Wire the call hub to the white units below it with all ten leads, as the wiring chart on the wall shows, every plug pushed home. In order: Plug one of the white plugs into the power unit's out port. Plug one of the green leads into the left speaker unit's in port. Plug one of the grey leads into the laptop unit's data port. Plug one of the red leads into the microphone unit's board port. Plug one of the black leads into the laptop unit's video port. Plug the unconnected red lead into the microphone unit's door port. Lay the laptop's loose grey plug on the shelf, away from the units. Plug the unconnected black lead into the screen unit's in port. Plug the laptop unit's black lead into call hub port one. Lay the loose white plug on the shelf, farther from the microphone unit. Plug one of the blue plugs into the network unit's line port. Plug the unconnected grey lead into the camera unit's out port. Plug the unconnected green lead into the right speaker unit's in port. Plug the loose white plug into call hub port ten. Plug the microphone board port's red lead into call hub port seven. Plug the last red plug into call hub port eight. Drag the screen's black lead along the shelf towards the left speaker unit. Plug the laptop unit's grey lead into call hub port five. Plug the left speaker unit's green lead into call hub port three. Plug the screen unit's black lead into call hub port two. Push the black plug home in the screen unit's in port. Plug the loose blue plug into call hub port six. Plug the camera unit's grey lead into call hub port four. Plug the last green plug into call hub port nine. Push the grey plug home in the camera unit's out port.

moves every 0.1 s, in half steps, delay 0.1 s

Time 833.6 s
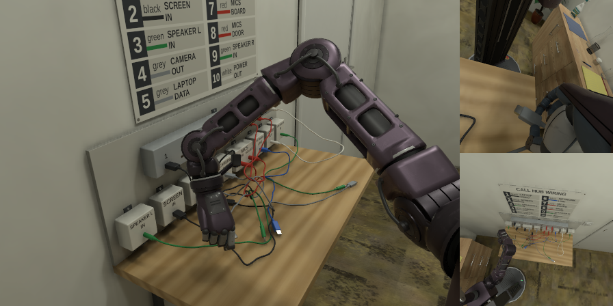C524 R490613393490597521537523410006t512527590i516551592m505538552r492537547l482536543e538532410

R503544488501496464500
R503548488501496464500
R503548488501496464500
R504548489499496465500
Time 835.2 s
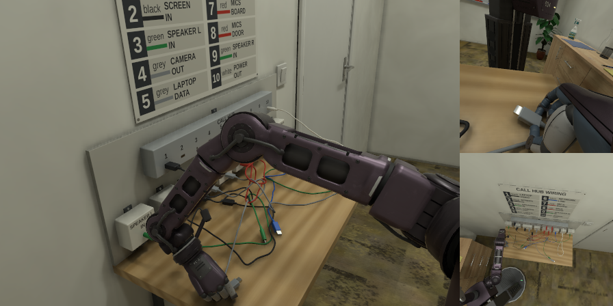C524 R493643389538590522549500413005t513527590i515549591m505538552r492537547l482536543e506557393

hold
R502496499
R503480505500496509500
R504462514500490518500
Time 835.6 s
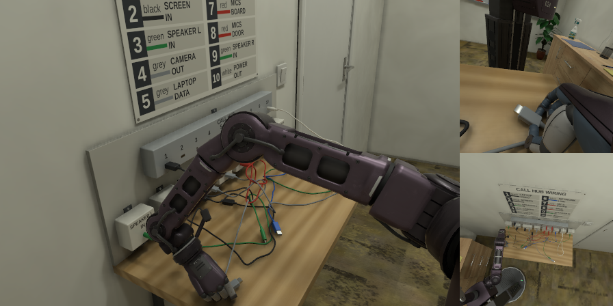C524 R492643389538590522549500413005t513526590i515549591m505538552r492537547l482536543e507557393

R506440526499484527500
R510424535500478529500
R515420546500472524500e555424527
R520424555502466514500
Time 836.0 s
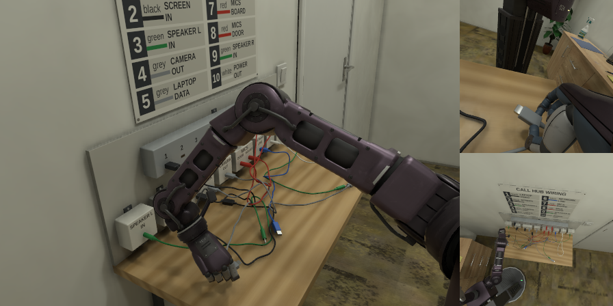C524 R493632394520595524557509418005t513526590i515549591m505538552r492537547l482536543e515544398

R523424562504462509500
R526426563505462506500
R526426563505462506500
R526428563505462506500
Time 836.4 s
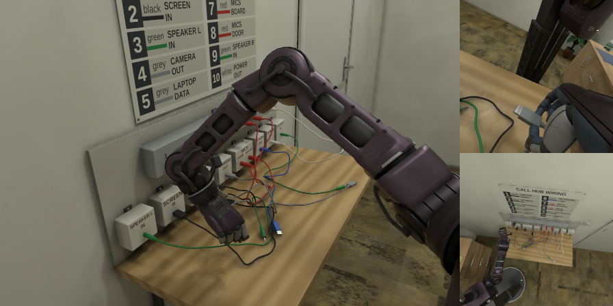C524 R496617406505596529574516435005t513527590i515549591m505538552r492537547l482536543e526532402

R525432566504460505500e544456495
R523440567505458502500e532458483
R521450568506458499500e525466482
R520460566508458498500e525476492
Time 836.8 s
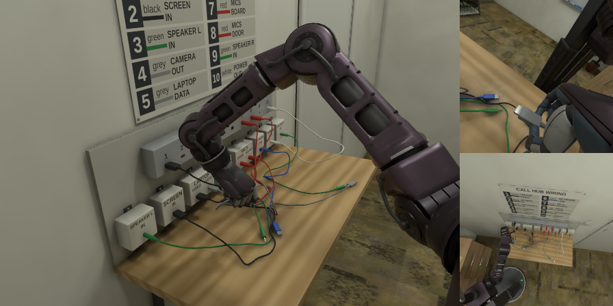C524 R501604419493595530588520457005t513527590i515549591m505538552r492537547l482536543e536523402

R521464568507458497500e529482500
R520464566507458497500
R520464566507458497500
R519464564507458497500
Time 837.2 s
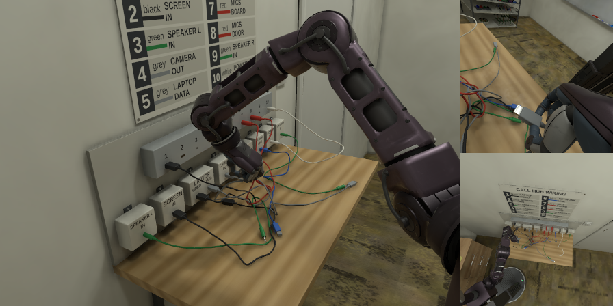C524 R504597433485594530597520485005t513527590i515549591m505538552r492537547l482536543e542519402

R522466565507460497500
R519468564508460498500
R517472563510458498500
R511478561509458496500
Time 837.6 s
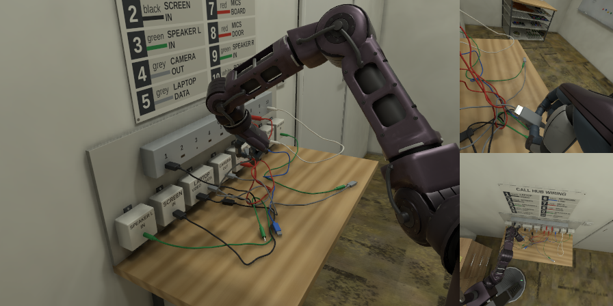C524 R508591445479593529598519511005t513527590i515549591m505538552r492537547l482536543e550518404

R506488559508460494500
R501496557510460493500
R500502555511460495500
R499502554511460495500
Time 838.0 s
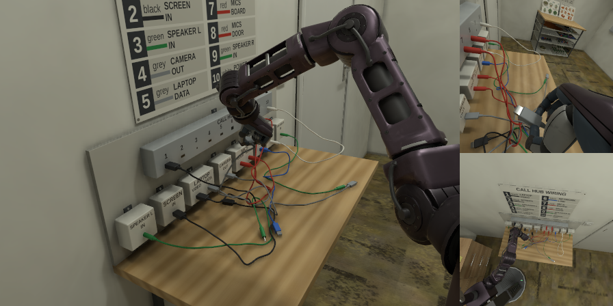C524 R510587459473593526589514543005t512527590i515549591m505538552r492537547l482536543e556519407

R496504553510460493500
R496504553510460493500
R497504555511460495500
R496504553509460496500
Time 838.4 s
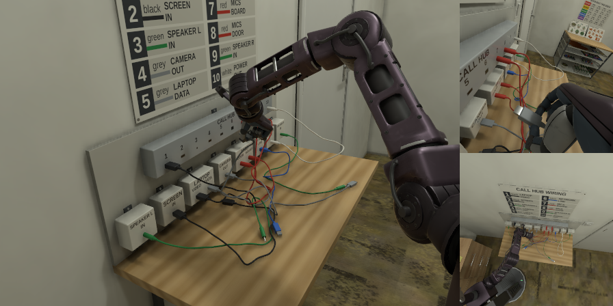C524 R509588470470592524574507567005t512527590i515549591m505538552r492537547l482536543e559521411

R497504546509466496500
R497502535507474497500
R498500519505486497500
R500498504502494499500t505522487i504481488
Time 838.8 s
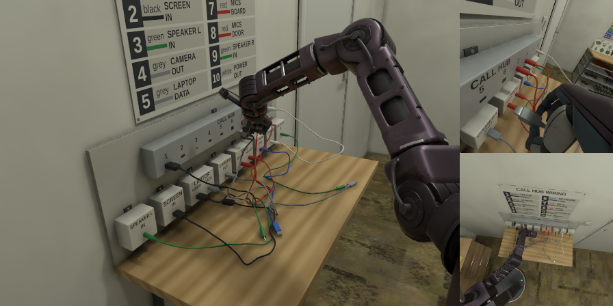C524 R509589479468592522558501581005t512527590i515549591m505538552r492537547l482536543e562525415

Rt504517491i503485492m500500499r500500499l500500499
Rt504513494i502489495
Ri502488494
R499500498
